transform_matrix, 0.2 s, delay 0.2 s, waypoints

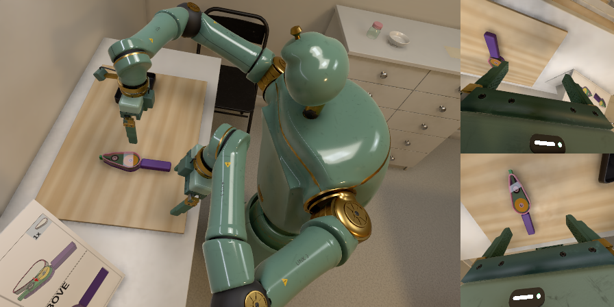R 535 -136 151, 0 0 -100, -26 -97 0, 110. L 448 73 136, 46 -8 -88, 17 99 0, 110. Base. Camera 499 437 791, -24 -56 -79, -97 20 16
right matrix: 0.967 -0.256 -0.003 0.535 -0.256 -0.967 -0.003 -0.136 -0.002 0.004 -1.000 0.151; gripper: 0.110
left matrix: -0.870 0.167 0.464 0.448 0.148 0.986 -0.077 0.073 -0.471 0.002 -0.882 0.136; gripper: 0.110
base: 0.000 0.000 0.000

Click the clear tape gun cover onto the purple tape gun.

done
